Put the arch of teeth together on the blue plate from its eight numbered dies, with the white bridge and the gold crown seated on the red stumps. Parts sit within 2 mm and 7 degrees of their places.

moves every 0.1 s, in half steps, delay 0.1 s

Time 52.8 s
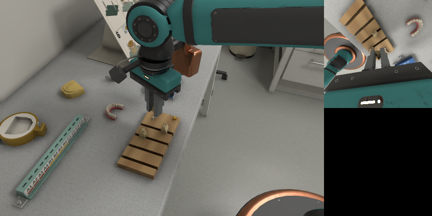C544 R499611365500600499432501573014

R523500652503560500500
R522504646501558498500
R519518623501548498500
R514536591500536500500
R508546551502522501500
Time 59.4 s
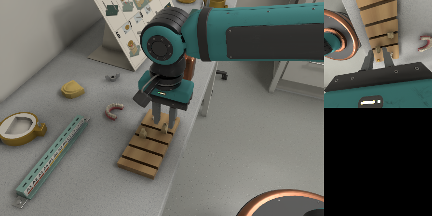C544 R505618358500600500407500536026

R502534499
R501526497
R501516497
hold
hold
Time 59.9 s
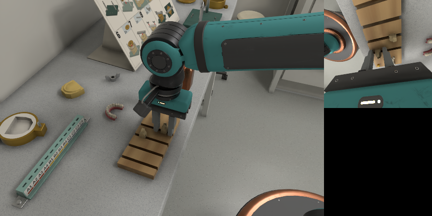C544 R505624358500600500407500536026

hold
R502498499500500500482
hold
hold
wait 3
R502480499
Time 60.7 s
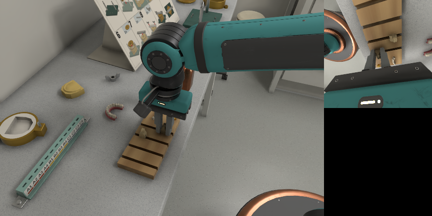C544 R505624358500600500407500536015

R501460502
R501430508500506500500
R499416520500518500500
R498432550500544500500
R495460580500572500500
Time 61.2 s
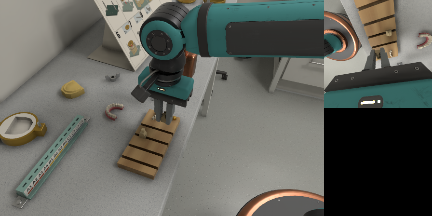C544 R505613360500600500409500542015

R492488605500592500500
R491498614500600500500
R492498614501600499500
R492498613501600498500
R492498612501600498500
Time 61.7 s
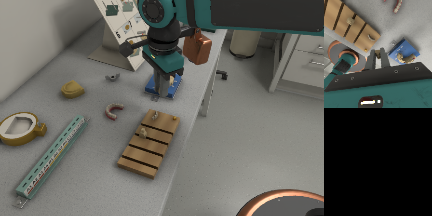C544 R503610382500600499454501589015

R493502610502598501500
R494514596502586500500
R496530576502568500500
R497544544500542500500
R499546520
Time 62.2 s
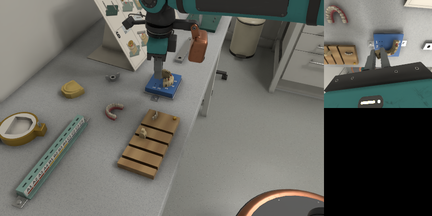C544 R501614402500600500516500599015

R500532502500506500500
R502516498
hold
hold
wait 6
R502498498
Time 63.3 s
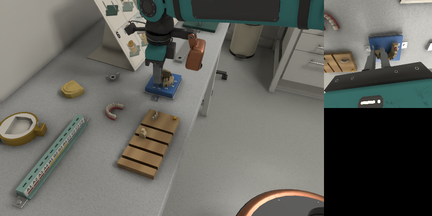C544 R501619404500600500521500598015

R503500497
R505502497
R505504497
R503506497
R502510498
R500510498
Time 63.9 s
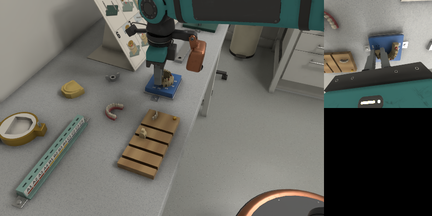C544 R502620404500600500521500598015

R500510498
R502510498
R502508498
R502506498
hold
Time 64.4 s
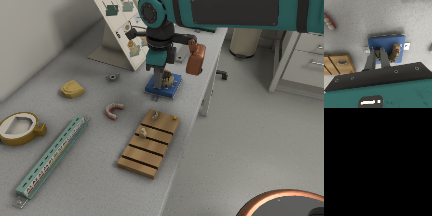C544 R502623404500600500521500598015

hold
R502502498500500500510
R502502498500500500508
hold
hold
R502488500
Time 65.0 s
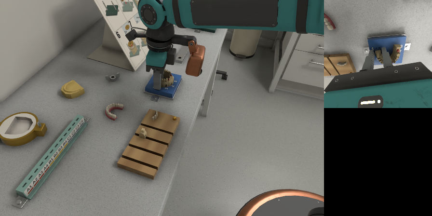C544 R502624403500600500521500598023

R502472500
R500452492500494500500
R497436478500484500500
R492438453500464500504
R486460425500440500500
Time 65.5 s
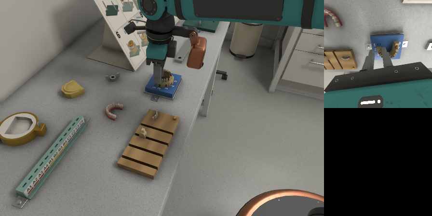C544 R501616402500600500516500599023

R481484402500422500500
R479496389500412502500
R477500384500410502500
R480498385500408502500
R480500386500408500500
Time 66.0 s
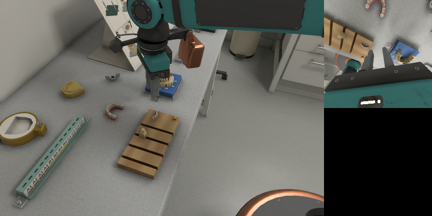C544 R497613381500600500460500591027

R478500387500408500500
R479500392500414500500
R483500401499422501500
R488508422498438501500
R493518448498458501500
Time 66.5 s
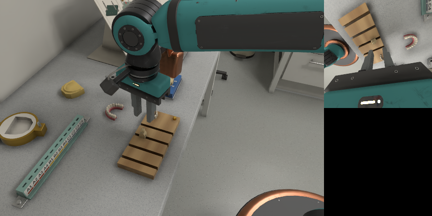C544 R492613358500600500413500549027

R496520471500478500500
hold
R500504496500498500500
hold
hold
hold
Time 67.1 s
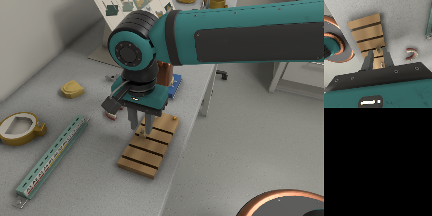C544 R491617353500600500407500536027

hold
R503498501
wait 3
R501512502
R501526502
R503538501
R502536499
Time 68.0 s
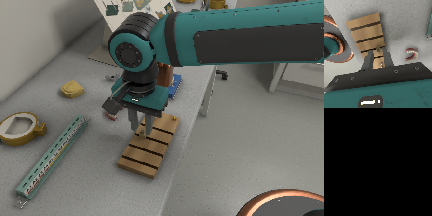C544 R491618354500600500407500536027

R502526499
R502516499
hold
hold
hold
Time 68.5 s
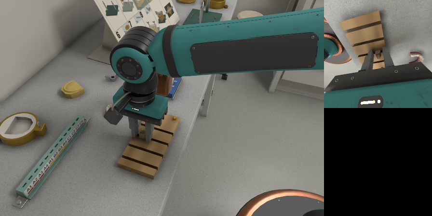C544 R492624354500600500407500536027

R502498499500502500482
hold
hold
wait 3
R502480499
R501462502498502501500
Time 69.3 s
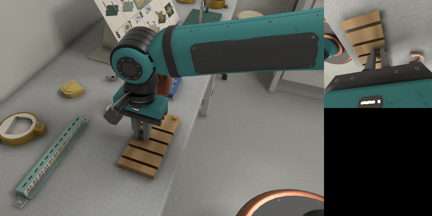C544 R492624354500600500407500537014

R503440518498514501500
R508436540500532500500
R511448573500558500500
R514468598500580500500
R515484615500594500500
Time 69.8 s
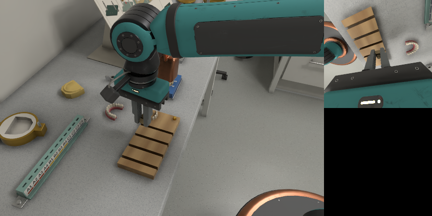C544 R492614359500600500414500551014

R515492620502598499500
R515492620501598499500
R515492621501598498500
R515492620500598500500
R515492617502596501500
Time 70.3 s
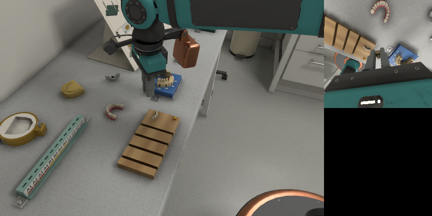C544 R495612384500600499468501595014

R514508600502582500500
R511526578502566498500
R508542547502540498500
R504546522
R503532503
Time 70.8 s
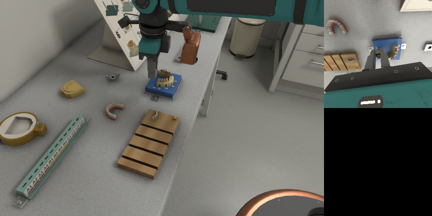C544 R497615404500600500524500597014

R501516498501500502500
hold
hold
hold
hold
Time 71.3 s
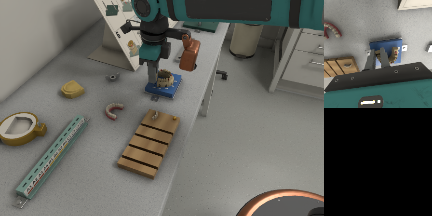C544 R497620405500600500526500597014

hold
R499496496
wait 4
R503498497
R507500496
R507502496
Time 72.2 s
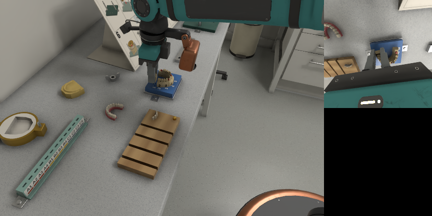C544 R497620405500600500526500597014

R508504498
R504508499
R501510498
R501512498
R501510498
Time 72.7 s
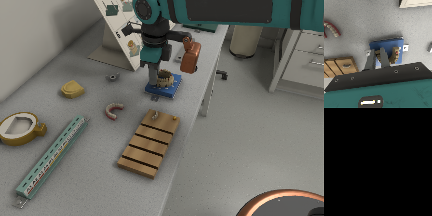C544 R498621404500600500526500597014

R501510498
R501508498
hold
hold
R501498498
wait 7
R501498498500500500510
R501498498500500500507
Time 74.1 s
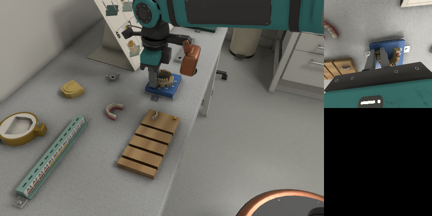C544 R498623404500600500526500597014

hold
hold
hold
R502486499
R502472499
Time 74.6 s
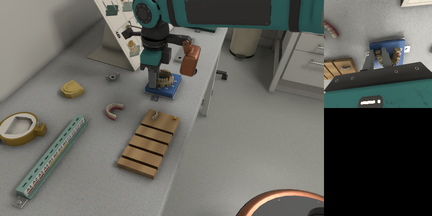C544 R498623404500600500526500597021

R502452491500490500500
R502440477500472500503
R502448454500446500500
R502470434500420500500
R504494421500402500500
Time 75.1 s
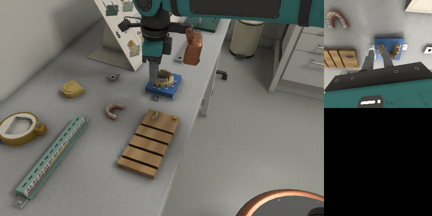C544 R498614400500600500507500600024

R503508414500392500500
R507510412500390500500
R505510411500390500500
R505510415500394500500
R505508422500402500500
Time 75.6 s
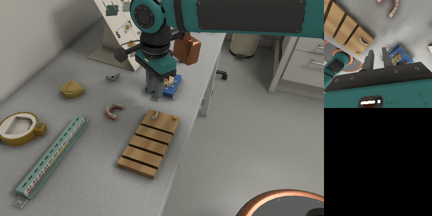C544 R499616382500600500435500576024

R505514439500422500500
R504520458498448501500
R503522477498472501500
hold
R500504496
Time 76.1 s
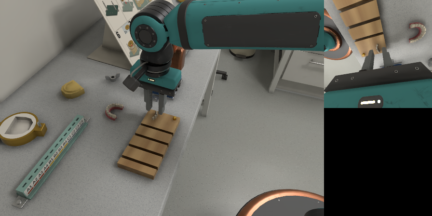C544 R499620372500600500408500539024

hold
hold
R502500499
R502506499
R502516499
R502520499
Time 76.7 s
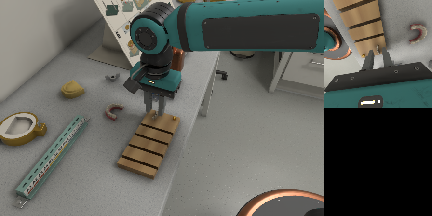C544 R499621372500600500408500538024

R502520499
R502514499
R502508499
hold
hold
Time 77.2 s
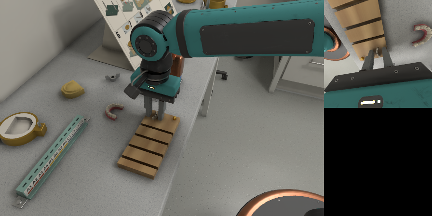C544 R499625372500600500408500538024

R501498497500500500482
hold
hold
hold
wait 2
R502482499
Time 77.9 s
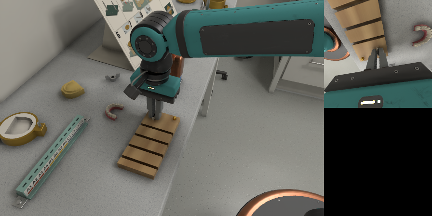C544 R499625371500600500408500538009

R502464506
R510446530501498502500
R522444564
R536456609500496500500
R545470637
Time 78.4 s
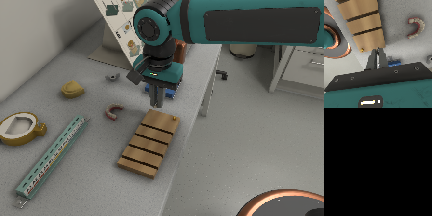C544 R501617378500600500407500537009

R548482647502496499500
R545488633
R536502598502498499500
R522514562
R511516528
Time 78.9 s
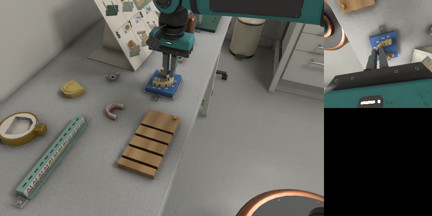C544 R510614404500600499406500535009

hold
R502502499
hold
hold
hold
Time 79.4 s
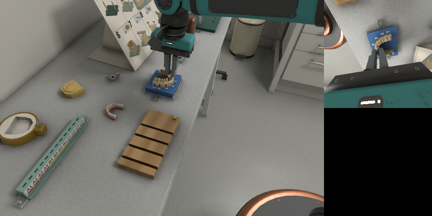C544 R510616407500600500406500535009

hold
R501498497500504500500
R501500497500506500500
R501504497500506500500
R501508497
R501508497
R501508497
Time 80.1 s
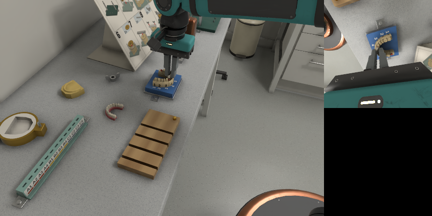C544 R510617407500600500407500538009

R502508499
R502508499
R502506499
hold
hold
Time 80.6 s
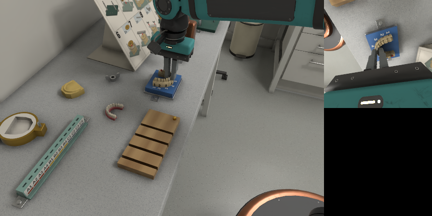C544 R510619407500600500408500538009

R501500497
R501498497500500500507
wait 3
R501494497
R501480497
R503464490501498502500
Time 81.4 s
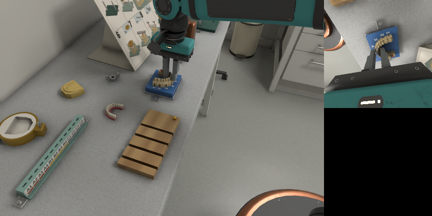C544 R510619407500600500408500538016

R503462455501484502500
R506474413500468500508
R508494370500452500500
R509506348500444500500
R509514345500444500500
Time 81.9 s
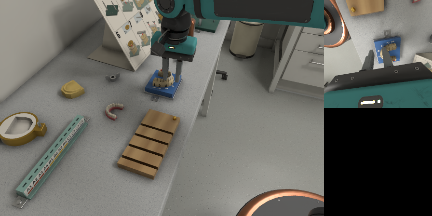C544 R511614395500600500403500524024

R508516359500448500500
R507522397500462500500
R504526434498474500500
R504522468
hold
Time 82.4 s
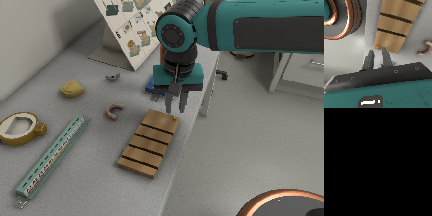C544 R512618369500600501400500490024

hold
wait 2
R500498500
hold
R500498502
hold
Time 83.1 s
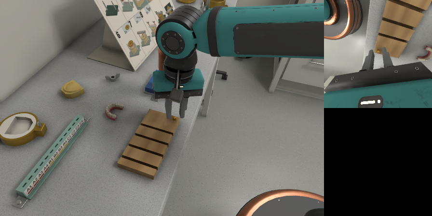C544 R512620368500600500401500488024

hold
hold
R504508498
R504516500
R504522500
R502520500
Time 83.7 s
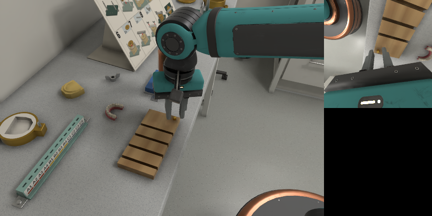C544 R512621368500600500401500488024

R502514498
R502508498
hold
hold
R502498500500500502483
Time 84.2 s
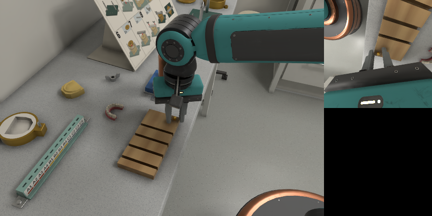C544 R512625368501600500401500488024

hold
hold
hold
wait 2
R500480498
R500462502500502500500
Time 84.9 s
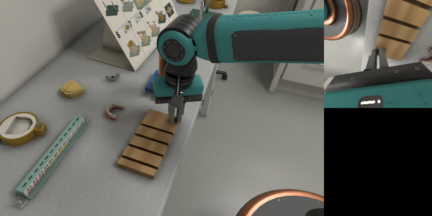C544 R513625368500600500401500488009

R498448516500522500500
R494450536500546500500
R489464559500574500500
R485478574500592498500
R484488584500604498500
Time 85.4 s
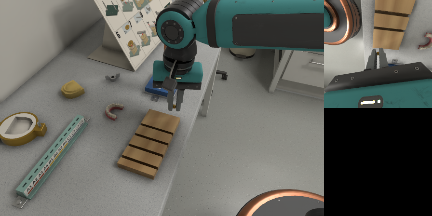C544 R511616373500600500400500510009

R483494584500608500500
R483494585502610499500
R485492585502610499500
R483492587502608499500
R483492587500608500500
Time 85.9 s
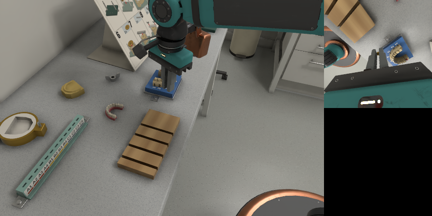C544 R508615391500600500436500577009

R483494585500608500500
R483494583500608500500
R483494578500602500500
R487496569500590500500
R491508549500566500500
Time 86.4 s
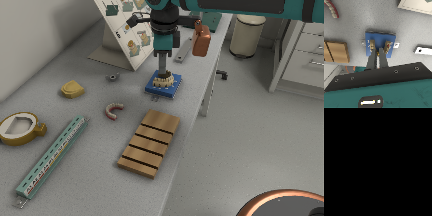C544 R504614409500600500510500599009

R495518530502540500500
R498520511502518499500
hold
hold
hold
